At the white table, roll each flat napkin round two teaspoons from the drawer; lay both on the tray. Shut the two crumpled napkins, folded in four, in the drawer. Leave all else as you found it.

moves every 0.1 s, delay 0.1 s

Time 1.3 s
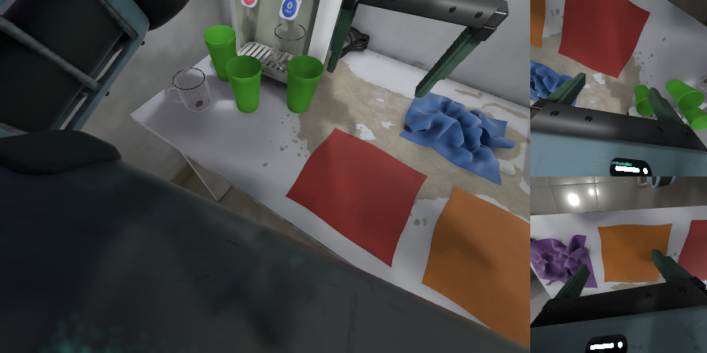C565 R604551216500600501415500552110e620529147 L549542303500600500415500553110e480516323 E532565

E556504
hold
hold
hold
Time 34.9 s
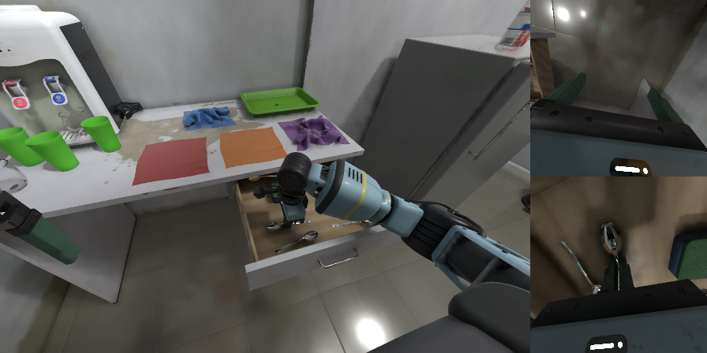C543 R519625331500600500481500598005e588583298 L426559271500600500404500471110e370524221 E483543

R500488500
R500479501
R500474500
R500473501500496499500e500482510
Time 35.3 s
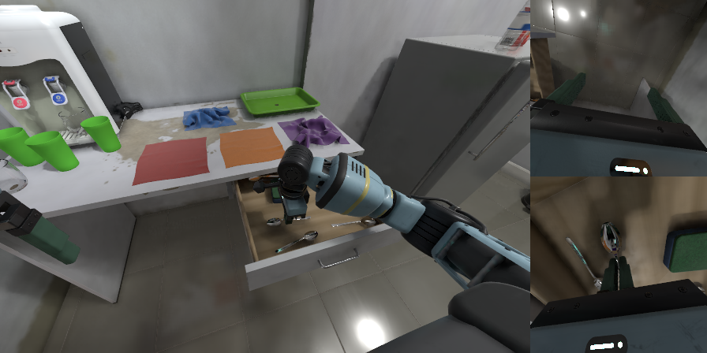C543 R519617331500600500481500598005e587580300 L426559271500600500404500471110e370524221 E483543

R500476502499492499500e503476512
R501482503499488500500e505476510
R501489503499485500500e506480507
R501491503500483500500e504485505
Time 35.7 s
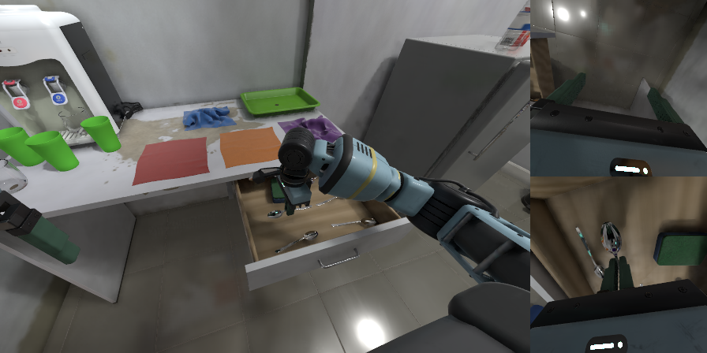C543 R519609332501600499464501593005e589570305 L426559271500600500404500471110e370524221 E483543

R501491503500483501500e504486505
R502491503500483501500e504483505
R502491504500483500500e502486504
R501491504500483500500
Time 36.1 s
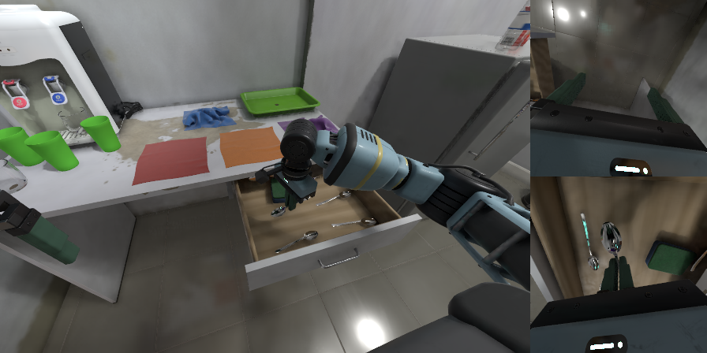C543 R520605334500600500441500581005e590564307 L426558271500600500404500471110e370524221 E483543

R501492503499483500500
R502491504500483500500
R502490503500482500500
R501491503500482500500
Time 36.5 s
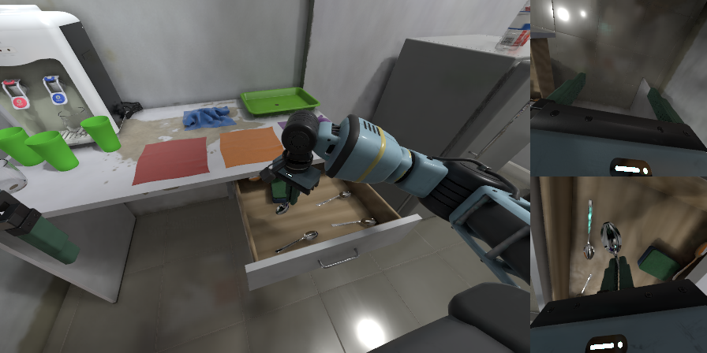C543 R521601335500600500421500562005e590561307 L426558271500600500404500471110e370524221 E483543

R501491504500483500500
R501491504500483500500
R501491503500483500500e501491502
R502491503500483500500e502486503
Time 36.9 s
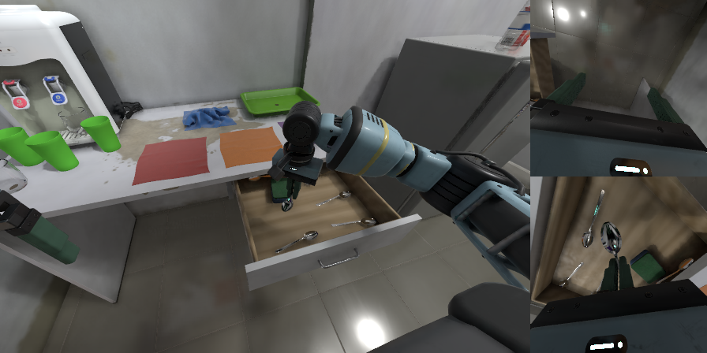C543 R521597337500600500408500539005e590558308 L426558271500600500404500471110e370524221 E483543

R502491503500483500500e502483503
R501492504499483500500e501487502
R501493505499483500500
R501495506500483500500
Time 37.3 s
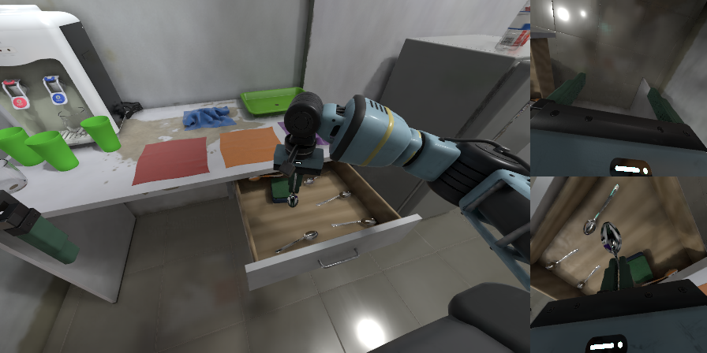C543 R522593339501600499401501513005e591553309 L426558271500600500404500471110e370524221 E483543

R502495507500483500500
R502495507500483500500
R502495507500483500500
R501496507500483500500
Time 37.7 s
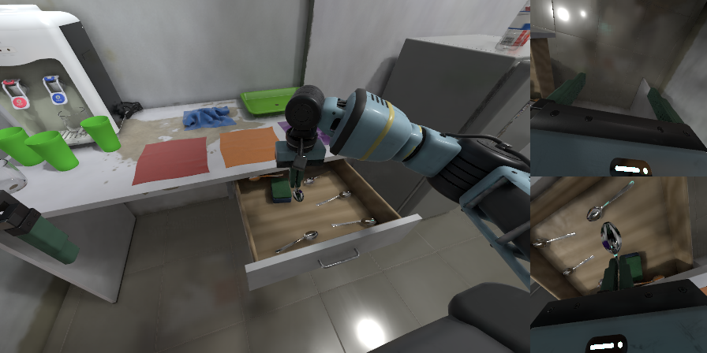C543 R523591342501600500401501486005e590551309 L426558271500600500404500471110e370524221 E483543

R501496507500483500500
R502496507500483500500
R502495507500483500500
R502495507500483500500
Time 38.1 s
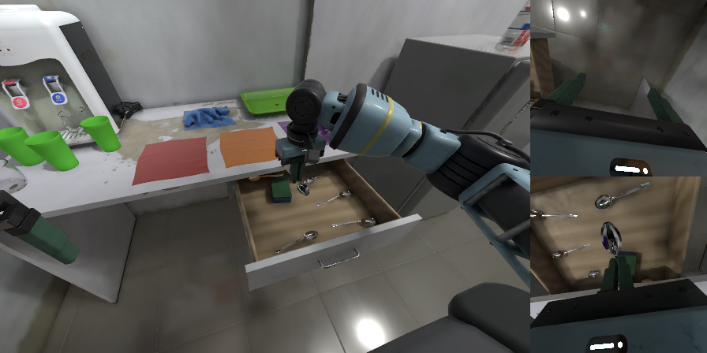C543 R523589345501600500408501461005e590550310 L426558271500600500404500471110e370524221 E483543

R501496507500483500500
R502496507500483500500e499494501
R502496507500483500500e499493501
R502495507500482501500
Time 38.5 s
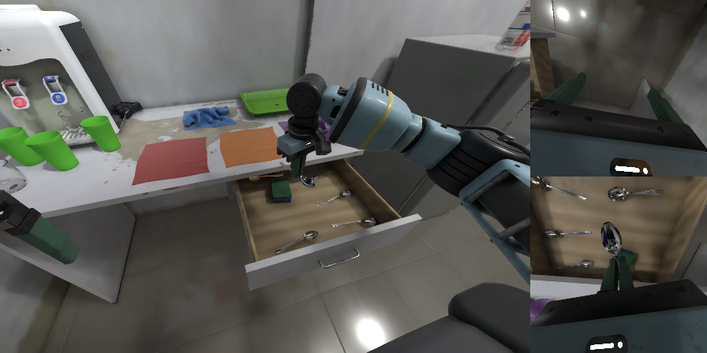C543 R524587348501600500422501438005e589548310 L426558271500600500404500471110e370524221 E483543

R502496507500483500500
R502496507500483500500
R501497507500483500500
R502497507500483500500
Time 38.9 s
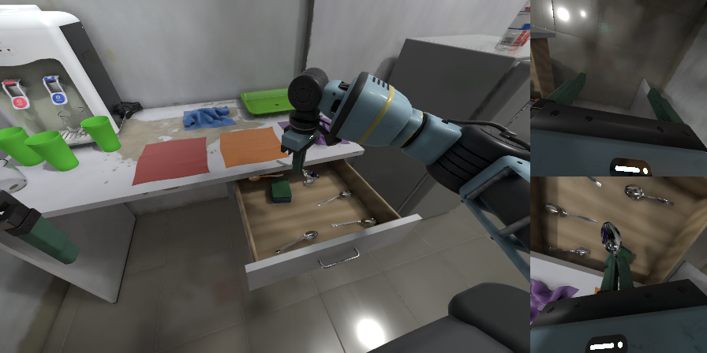C543 R525585351501600500441500419005e588547311 L426558271500600500404500471110e370524221 E483543

R502498507500483500500
R502499507500483500500
R501499507500483500500
R501499507500483500500
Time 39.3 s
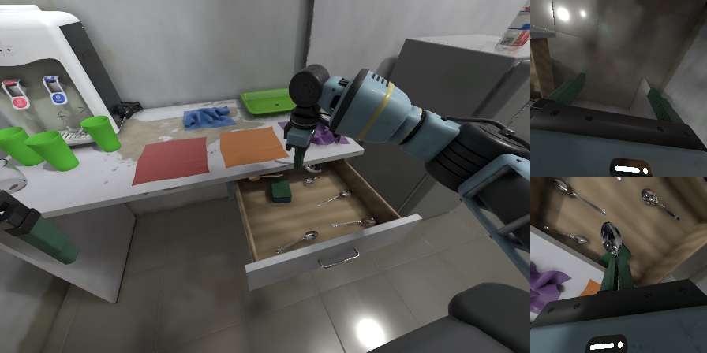C543 R526585354501600500465500407005e587546311 L426558271500600500404500471110e370524221 E483543

R502499507500482500500
R503499507500482500500
R502498507500483500500e498494501
R502498507500483500500
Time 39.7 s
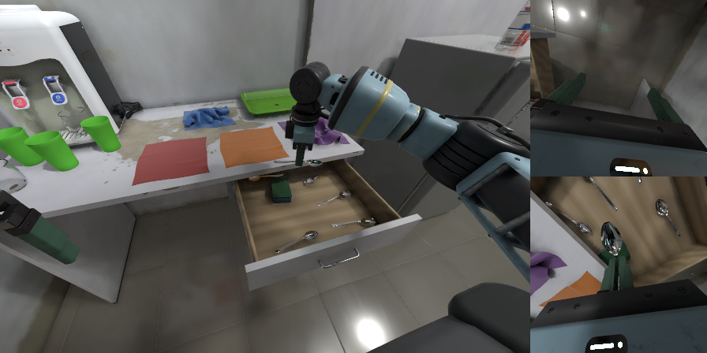C543 R526584357501600500491500400005e586544311 L426558271500600500404500471110e370524221 E483543

R502498507500483500500
R502499506500484500500
R502499506500485500500
R501499505500487500500
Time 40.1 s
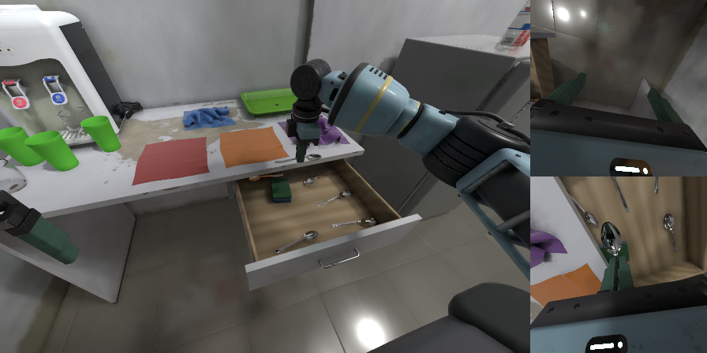C543 R527583360501600500516500401005e585543311 L426558271500600500404500471110e370524221 E483543

R501500504500489500500
R501500503500492500500
R500499502500496500500
R500499501500498500500
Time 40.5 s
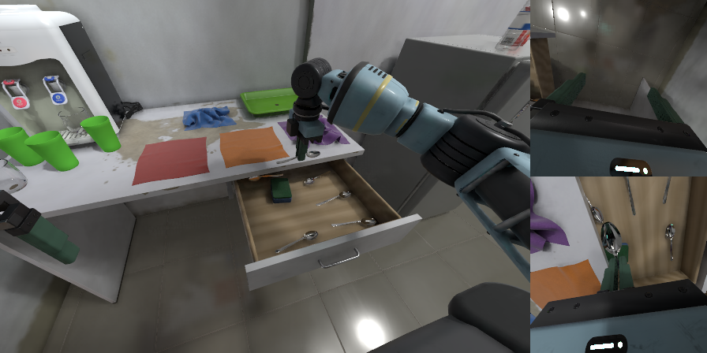C543 R528583361501600500528500404005e584543312 L426558271500600500404500471110e370524221 E483543

hold
hold
hold
B502502500
B510507500
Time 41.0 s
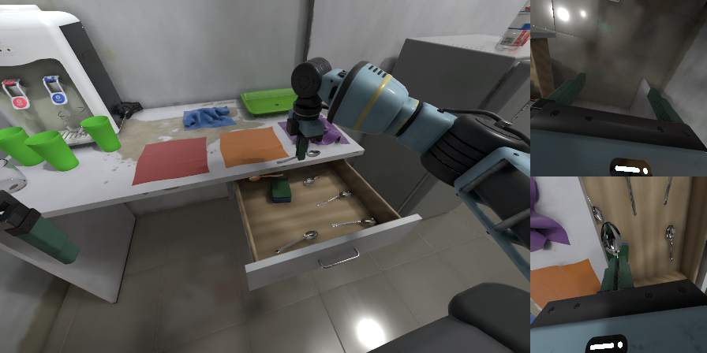C543 R528583362500600500529500404005e584543312 L426558271500600500404500471110e370524221 E483543

B520515499
B530522499
B537527499
B541530499
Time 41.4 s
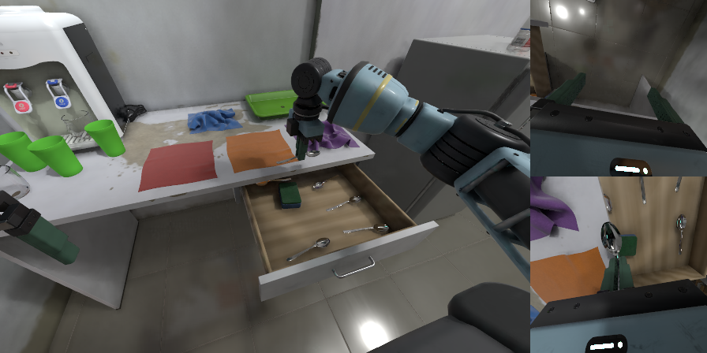C543 R528583362500600500529500404005e584543312 L426558271500600500404500471110e370524221 E483543

B541531499
B540530499
B535526499
B528520499
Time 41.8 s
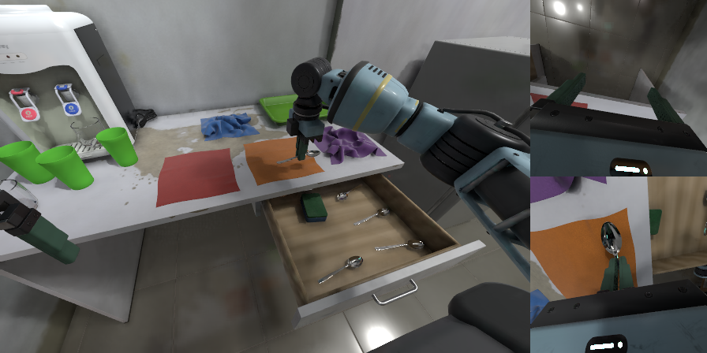C543 R528583361501600500529500404005e585543311 L426558271500600500404500471110e371524221 E483543

B518513499
B508506500
hold
hold
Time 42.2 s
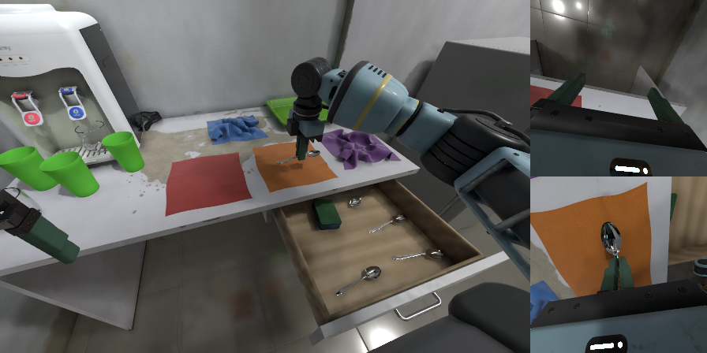C543 R528583362501600500529500404005e584543312 L426558271500600500404500471110e371524221 E483543

hold
hold
hold
hold
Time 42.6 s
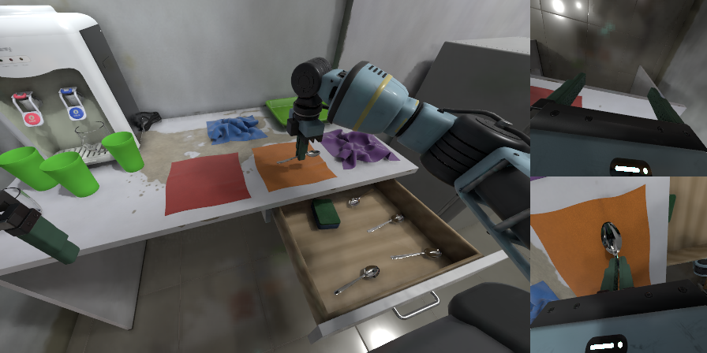C543 R528583362501600500529500404005e584543312 L426558271500600500404500471110e370524221 E483543

R500500500
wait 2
R499508500
R497515499
R497518499500499500500
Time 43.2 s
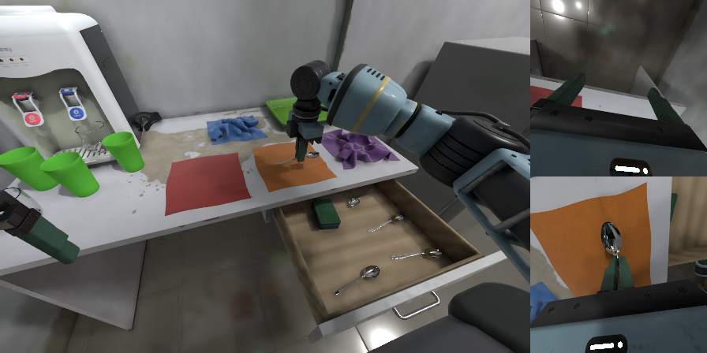C543 R527587361501600500529500404005e584545312 L426558271500600500404500471110e370524221 E483543

R497516500500499501500
R498510500
R499503500
R500500500
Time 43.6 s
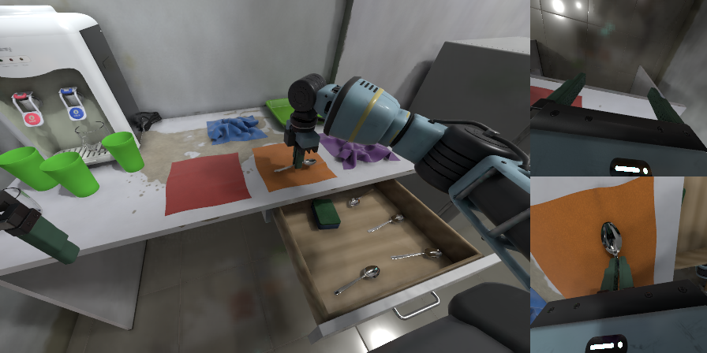C543 R526591361500600500530500405005e584547311 L426558271500600500404500471110e370524221 E483543

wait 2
R500501500
R501503500
R501504500
R500503500
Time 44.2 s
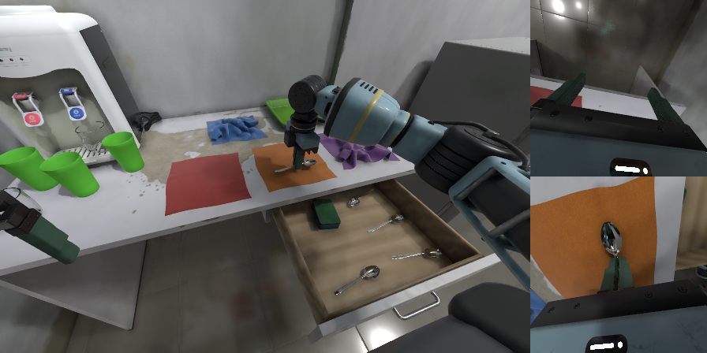C543 R527592361500600500530500405005e584548311 L426558271500600500404500471110e370524221 E483543

R500503500
R500503500
R500504500
R500504500
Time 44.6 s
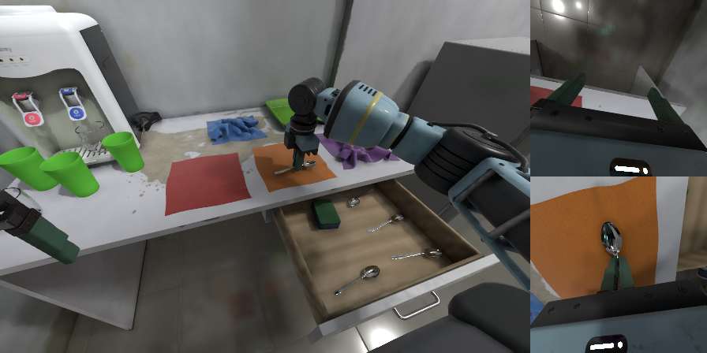C543 R526594361500600500530500405005e584549311 L426558271500600500404500471110e370524221 E483543

R500503500
R500502500
R500503500
R500500500
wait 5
R500500500500500500517
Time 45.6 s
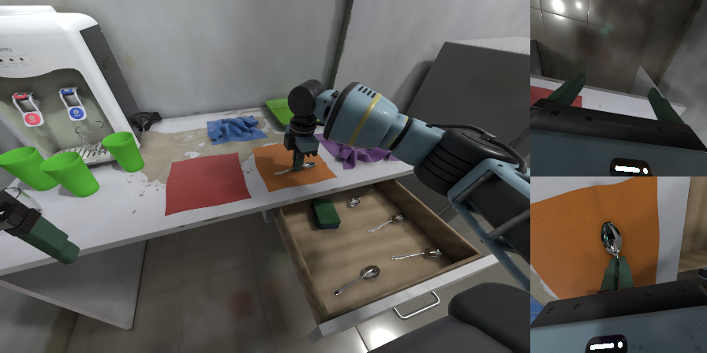C543 R526594361500600500530500405005e584549311 L426558271500600500404500471110e370524221 E483543

hold
hold
hold
R501499500
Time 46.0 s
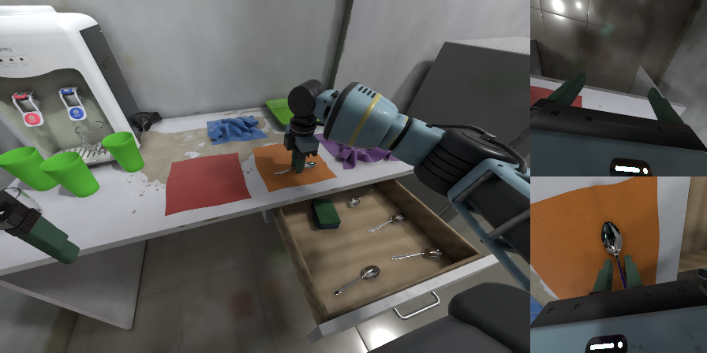C543 R526594361500600500530500405022e584549311 L426558271500600500404500471110e370524221 E483543

R501494500
R501489500
R504485498500500499503
R511484495
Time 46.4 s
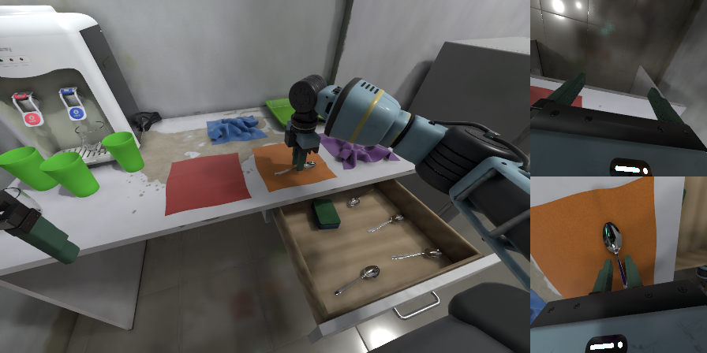C543 R527590361500600500530500405025e585547311 L426558271500600500404500471110e370524221 E483543

R524488490
R535494485
R542496483
R543496482
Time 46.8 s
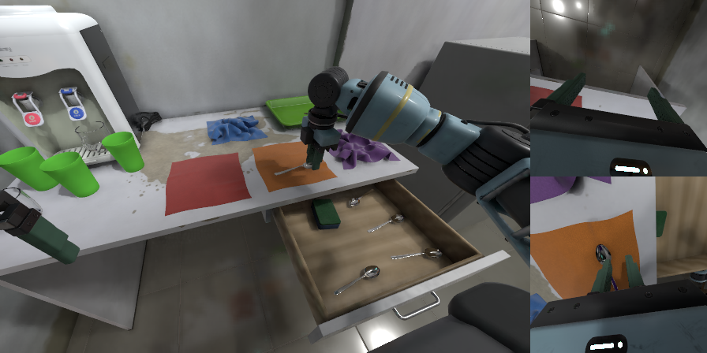C543 R541586355501600501530500405025e599547307 L426558271500600500404500471110e370524221 E483543

R544497481
R544497481e540496477
R545497481e540493474
R544498481
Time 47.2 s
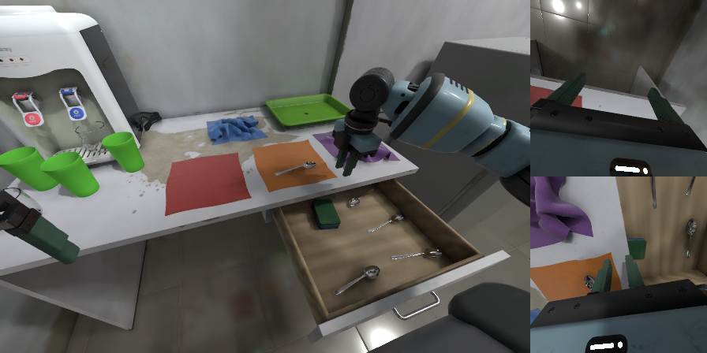C543 R561585347501600501530500405025e618545297 L426558271500600500404500471110e370524221 E483543

R542502481499499500500
R542506481499498500500
R543509480500498500500
R542511480500497500500
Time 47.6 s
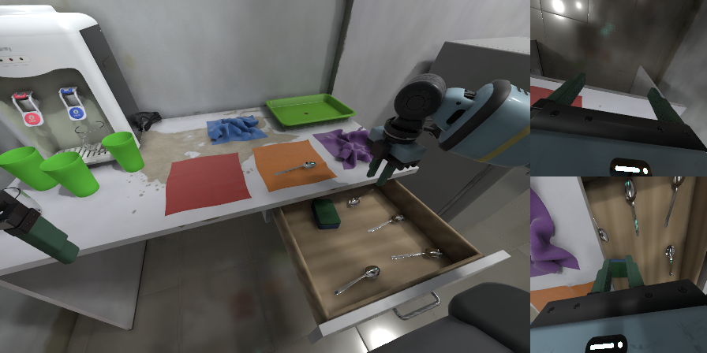C543 R580587338501600501532500405025e632544283 L426558271500600500404500471110e370524221 E483543

R540513481
R535517485499498500500
R524527492
R512535499
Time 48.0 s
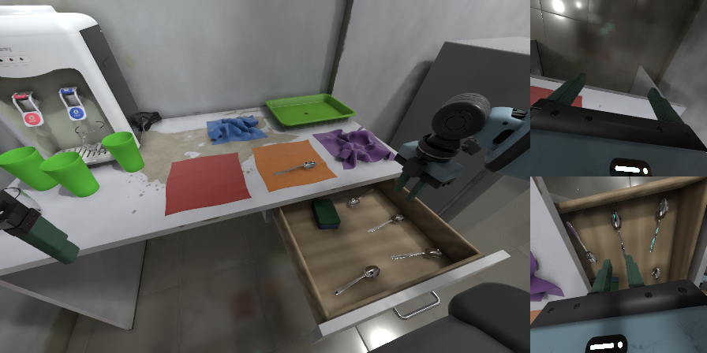C543 R595595332500600500535500406025e641543270 L426558271500600500404500471110e370524221 E483543

R507534501
R505527501
R503519501
R502512501
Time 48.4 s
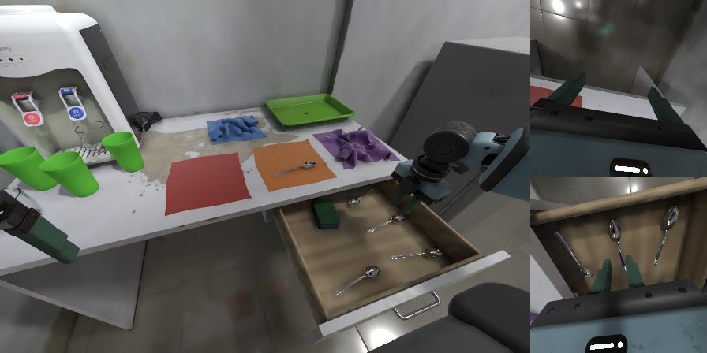C543 R597608333501600500535499406025e641545270 L426558271500600500404500471110e370524221 E483543

hold
hold
hold
R500503500
R499508499
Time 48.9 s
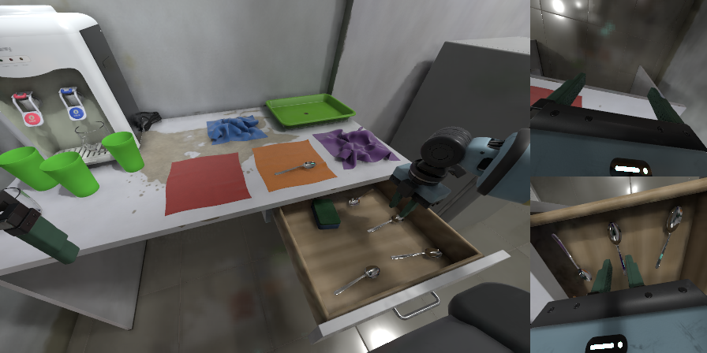C543 R598609333501600500535500406025e641545270 L426558271500600500404500471110e370524221 E483543

R499513498
R499516499
R499519498
R499520498
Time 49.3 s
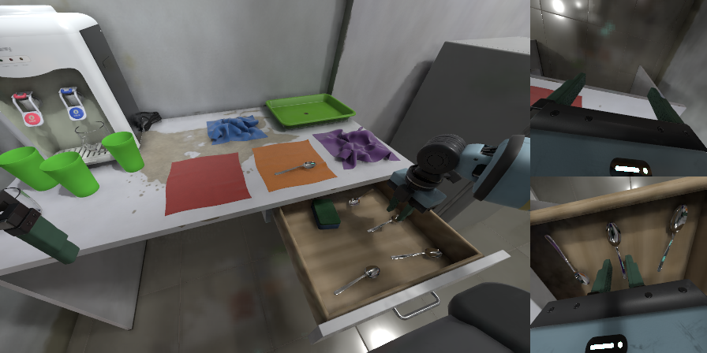C543 R597615332501600500535500406025e640547270 L426558271500600500404500471110e370524221 E483543

R499519498
R499517499500500501500
R499513499
R499509499
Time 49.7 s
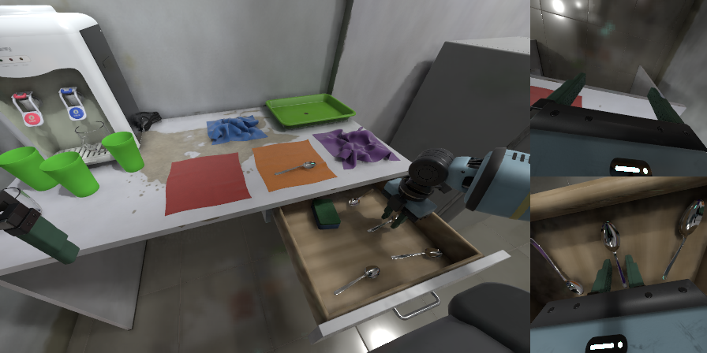C543 R597623331500600500535500406025e640548271 L426558271500600500404500471110e370524221 E483543

hold
R500501500
hold
hold
R500500499500500500475
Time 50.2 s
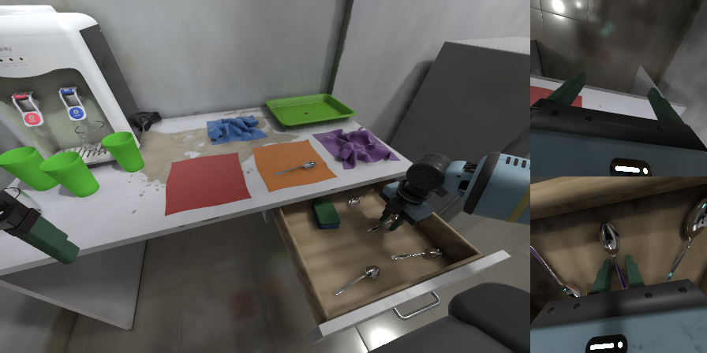C543 R597625331500600500535500406025e640549271 L426558271500600500404500471110e370524221 E483543

hold
R500500500
hold
hold
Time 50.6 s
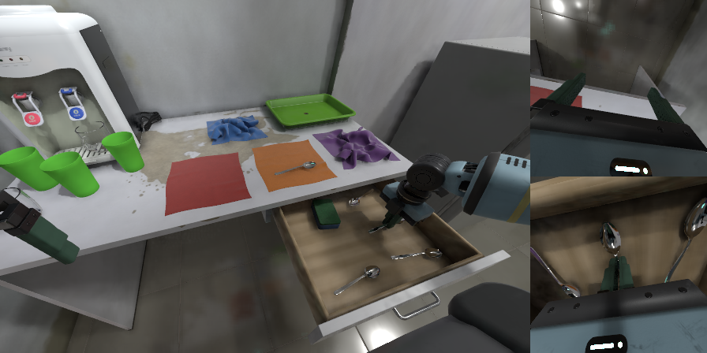C543 R597625331500600500535500406004e640549271 L426558271500600500404500471110e370524221 E483543

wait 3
R500495500
R499489499
R499482498
R498475498
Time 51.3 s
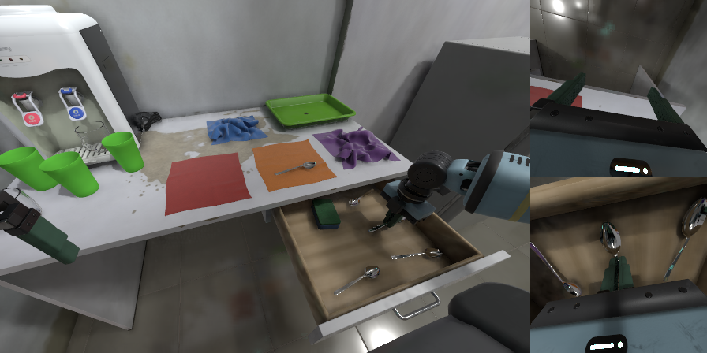C543 R596622331500600500535500406004e640547270 L426558271500600500404500471110e370524221 E483543

R497467498
R495462498
R489460501
R483460504e494494512
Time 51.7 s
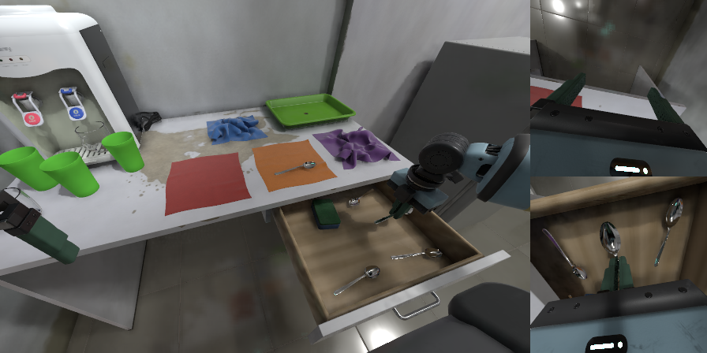C543 R594606330500600500535500406004e641545270 L426558271500600500404500471110e370524221 E483543

R479460506
R476461507
R473470509500501500500
R469477513
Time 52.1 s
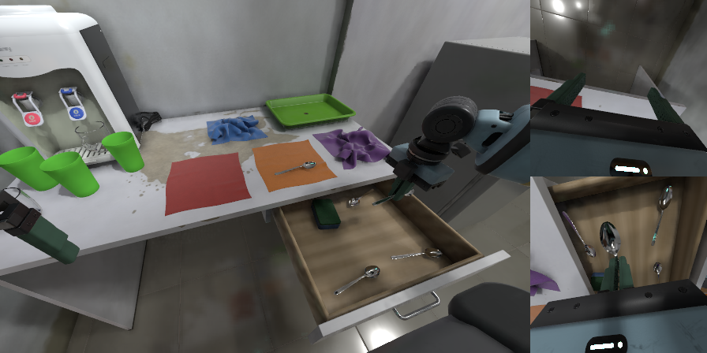C543 R585589333500600500535500406004e636543278 L426558271500600500404500471110e370524221 E483543

R464487516500501500500
R460495519
R458499520500501500500
R458499519501502500500
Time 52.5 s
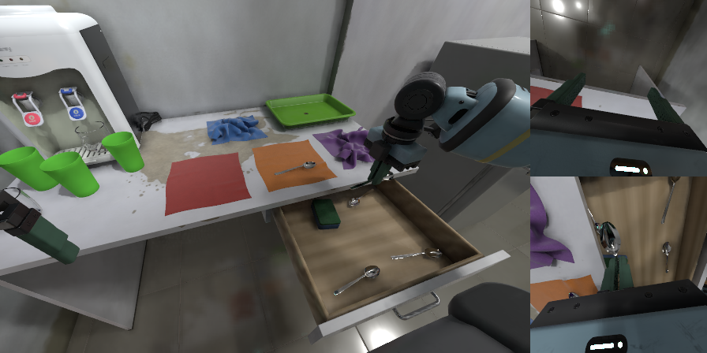C543 R568584340500600500534500406004e623545292 L426558271500600500404500471110e370524221 E483543

R458498519501502500500
R458498520e464498525
R458499519500501500500
R459499520501502500500
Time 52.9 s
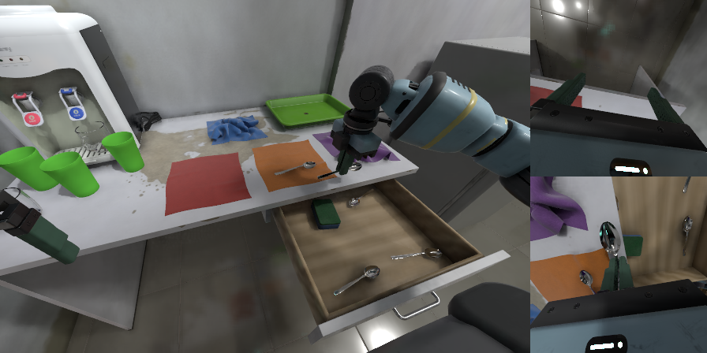C543 R549584349500600500531500405004e606545304 L426558271500600500404500471110e370524221 E483543

R462503520
R465506520
R471508518
R477507515
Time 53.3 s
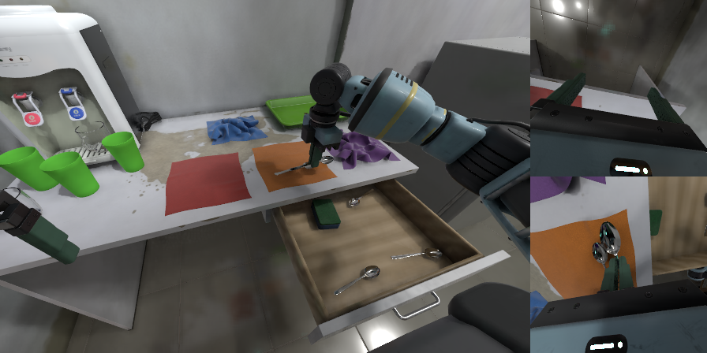C543 R533585357500600500530500405004e590546310 L426558271500600500404500471110e370524221 E483543

R484506511
R490504507
R496502503
hold
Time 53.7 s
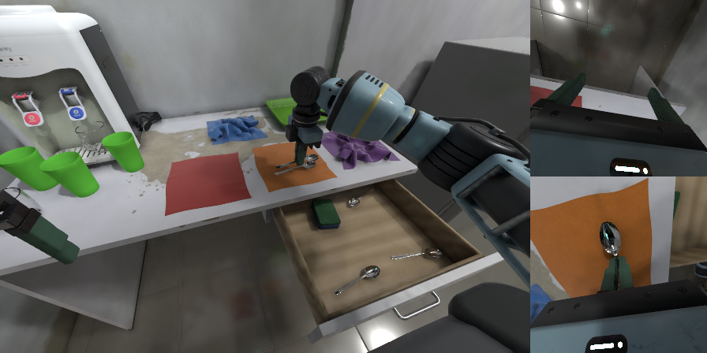C543 R527588361500600500530500405004e584546311 L426558271500600500404500471110e370524221 E483543

hold
R500501500
R500503499
R500504499499500499500
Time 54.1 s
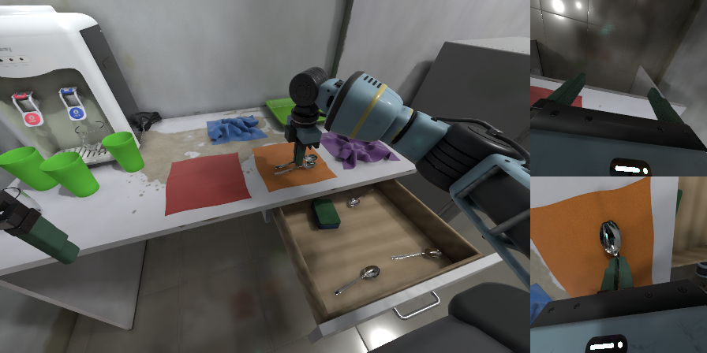C543 R526588361500600501530501405004e584547311 L426558271500600500404500471110e370524221 E483543

R500505500
R499505500
R500504500
R500503500
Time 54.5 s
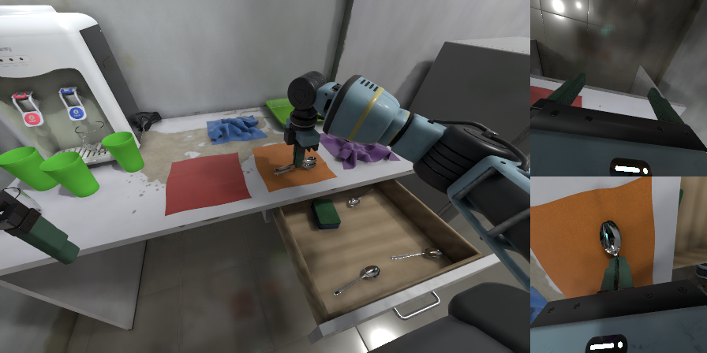C543 R526590361501600500530500405004e584548311 L426558271500600500404500471110e370524221 E483543

R500503500
R500503500
hold
R500502500
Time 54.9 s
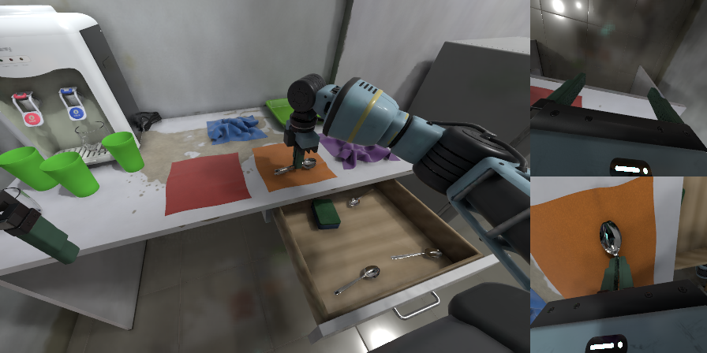C543 R526591361501600500530500405004e584548311 L426558271500600500404500471110e370524221 E483543

R500502500
R500502500
R500500500
hold
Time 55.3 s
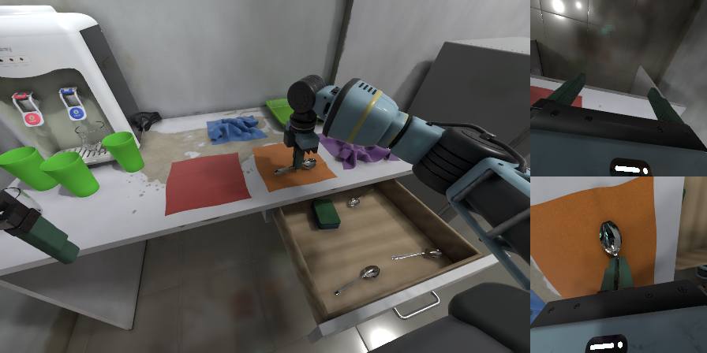C543 R526592361501600500530500405004e584548311 L426558271500600500404500471110e370524221 E483543

hold
hold
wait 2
R500500500500500500514
R500500500500500500507
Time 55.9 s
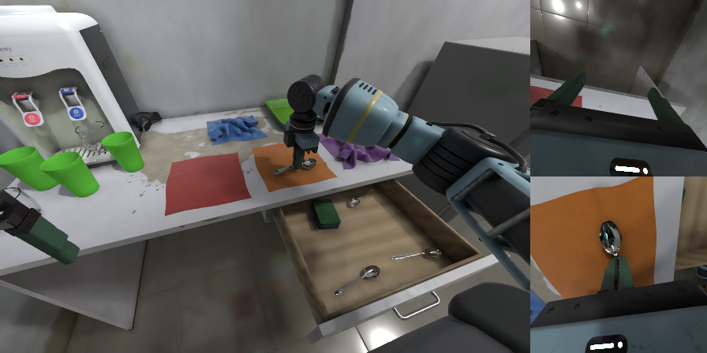C543 R526592361501600500530500405005e583548311 L426558271500600500404500471110e370524221 E483543

hold
hold
R500500500500500500509
hold
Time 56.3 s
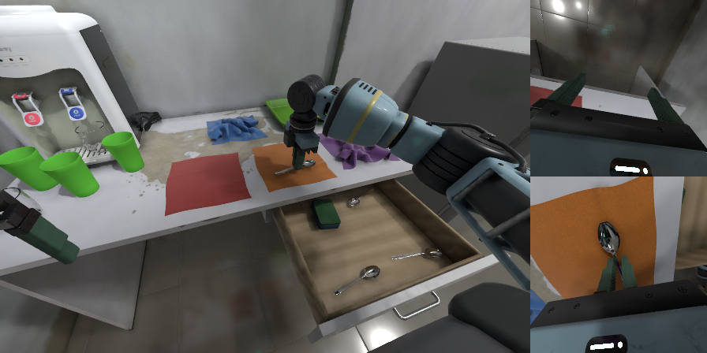C543 R526592361501600500530500405011e584548311 L426558271500600500404500471110e370524221 E483543

hold
hold
hold
hold
R500495500
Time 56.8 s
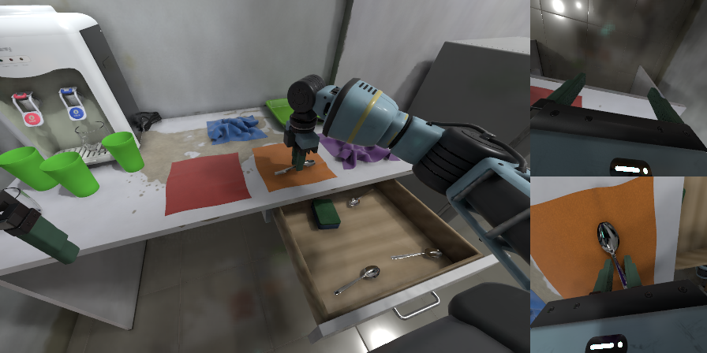C543 R526592361501600500530500405020e584548311 L426558271500600500404500471110e370524221 E483543

R501490499
R503486498
R508484495
R519488488
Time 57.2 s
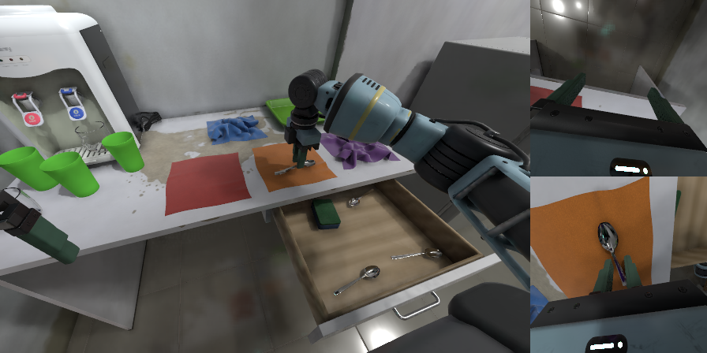C543 R527587360500600500530500405020e585546311 L426558271500600500404500471110e370524221 E483543

R529495481
R535499477
R537499475
R538500474
